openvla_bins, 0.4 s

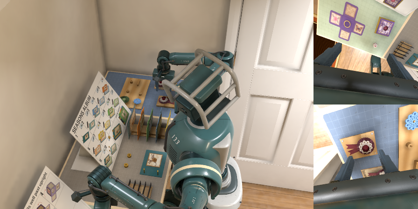R 38 -81 2077, 1 73 68, -98 -13 15, 59. L -170 375 1322, 2 73 69, 3 -69 73, 110. Base. Camera 1461, -2 -73 -69

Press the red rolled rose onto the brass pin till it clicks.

128 109 110 128 128 128 138 128 128 128 128 128 128 255 128 128 128
